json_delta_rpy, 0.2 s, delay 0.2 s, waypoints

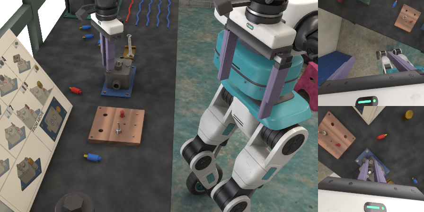R 488 -196 100, 0 0 -100, 13 -99 0, 19. L 370 310 304, 0 0 -100, 0 -100 0, 128. Base. Camera 802 740 727, -37 -68 -63, -90 44 6

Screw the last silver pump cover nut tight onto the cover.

{"right": {"position": {"x": 0.1, "y": 0.1, "z": -14.0}, "rotation": {"roll": 0.0, "pitch": 0.0, "yaw": 22.7}, "grip": 0.00}, "left": {"position": {"x": -0.1, "y": -0.4, "z": 0.5}}}
